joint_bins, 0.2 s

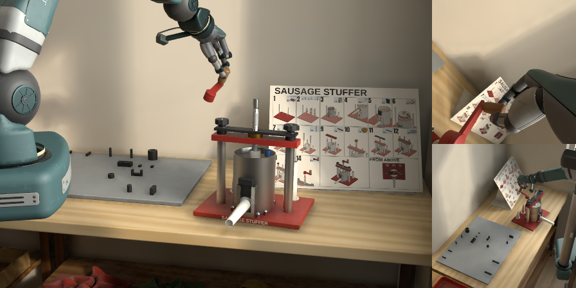R joints -42 18 106 0 -23, 526 418 1191, 41 5 -91, 47 84 26, 7, tips 17 30 124, 16 60 125, 7 45 63. Torso joints 730. Base. Camera 202 -1048 1391, 20 95 -25, 98 -20 1

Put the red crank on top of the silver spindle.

133 128 118 135 103 0 128 128 128 128 128 128 128 128 128 128 128 128 128
